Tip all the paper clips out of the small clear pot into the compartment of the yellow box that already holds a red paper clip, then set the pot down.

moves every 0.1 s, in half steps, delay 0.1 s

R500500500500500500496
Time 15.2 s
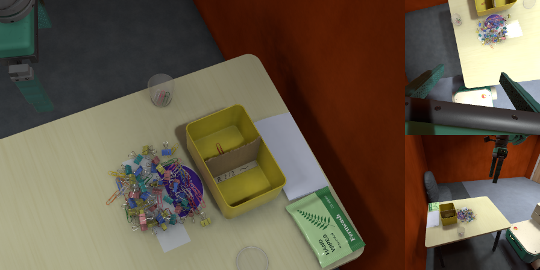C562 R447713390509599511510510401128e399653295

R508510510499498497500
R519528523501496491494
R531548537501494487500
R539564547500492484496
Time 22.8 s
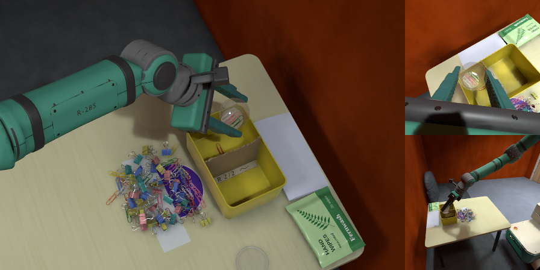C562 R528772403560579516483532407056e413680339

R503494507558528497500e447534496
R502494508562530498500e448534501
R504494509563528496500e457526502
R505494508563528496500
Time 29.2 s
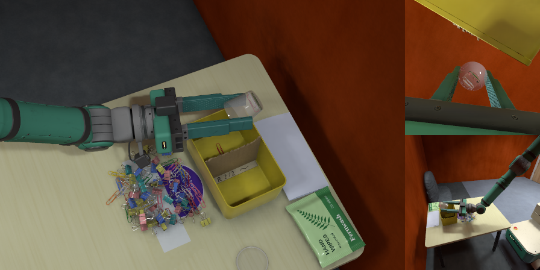C562 R532765403599495513489534593056e406693369

R498500499
hold
R502500501
R502498504
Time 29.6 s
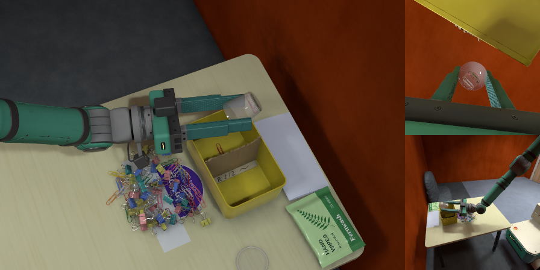C562 R531765402599495513489534593056e405693369

R501498503
R499500502
hold
hold
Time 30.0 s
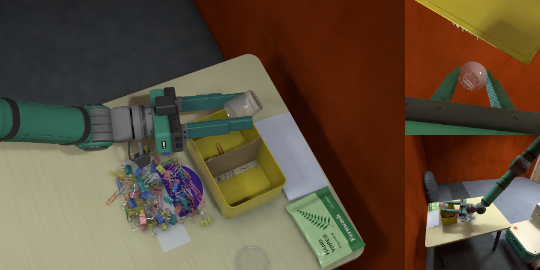C562 R532765403599495514489534593056e406693369

R499500497
hold
R501500498
hold
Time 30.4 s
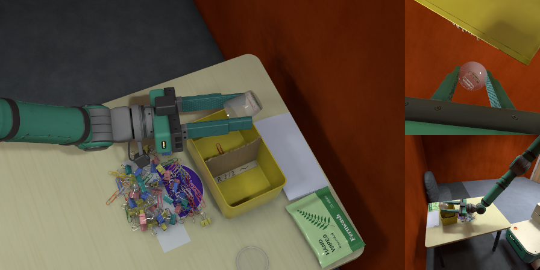C562 R532765403599495513489534593056e405693369

hold
hold
hold
hold
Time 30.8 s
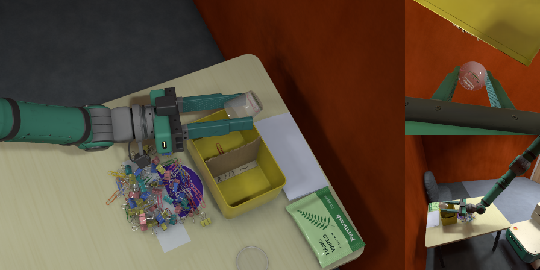C562 R532765403599495513489534593056e406693369

hold
hold
R501500498
hold
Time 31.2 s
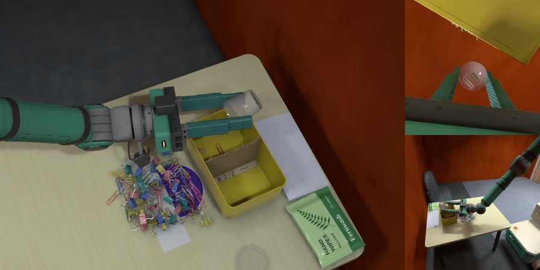C562 R531765403599495514489534593056e405693369

hold
hold
hold
hold
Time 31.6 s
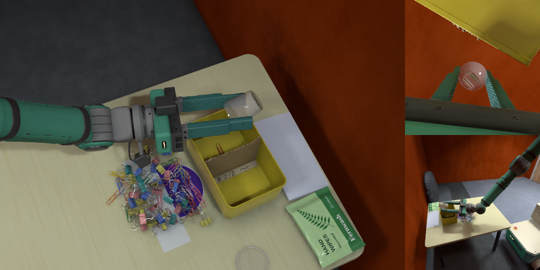C562 R532765403599495513489534593056e406693370

hold
hold
hold
R499500502
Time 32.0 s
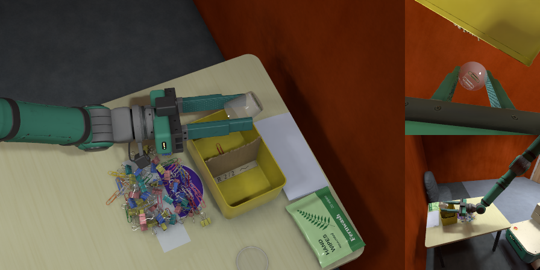C562 R532765402599495513489534593056e406693369

hold
R500500504
hold
hold
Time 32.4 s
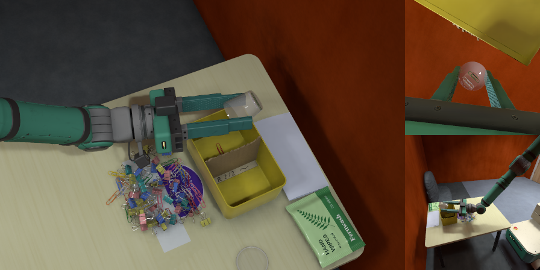C562 R532765403599495514489534593056e406693369

hold
hold
hold
hold
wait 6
